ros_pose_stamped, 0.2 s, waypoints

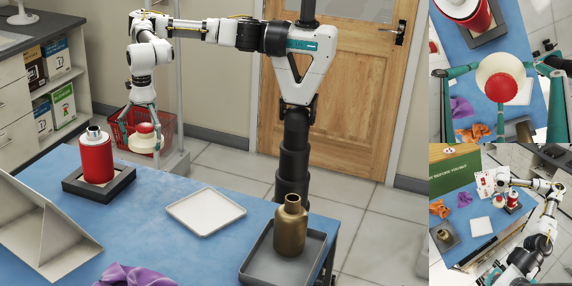R 482 -410 231, 1 0 -100, -52 85 0, 112, tips 0 -61 199, 54 32 199, -55 32 200. Base. Camera 1888 360 1140, -81 -30 -50, -35 94 0
pose: {position: {x: 0.4818, y: -0.4095, z: 0.2307}, orientation: {x: -0.273, y: 0.962, z: 0.000, w: 0.003}}
gripper: {position: 0.1121}
thumb: {thumb_x: 0.0000, thumb_y: -0.0612, thumb_z: 0.1992}
index: {index_x: 0.0543, index_y: 0.0319, index_z: 0.1994}
middle: {middle_x: -0.0547, middle_y: 0.0318, middle_z: 0.1996}
base: {forward: 0.0000, left: 0.0000, turn_left: 0.000}

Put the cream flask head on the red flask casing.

pose: {position: {x: 0.4805, y: -0.4552, z: 0.2719}, orientation: {x: -0.273, y: 0.962, z: 0.001, w: 0.000}}
gripper: {position: 0.0973}
thumb: {thumb_x: 0.0000, thumb_y: -0.0393, thumb_z: 0.1982}
index: {index_x: 0.0234, index_y: 0.0143, index_z: 0.1965}
middle: {middle_x: -0.0242, middle_y: 0.0147, middle_z: 0.1972}
base: {forward: 0.0000, left: 0.0001, turn_left: 0.000}
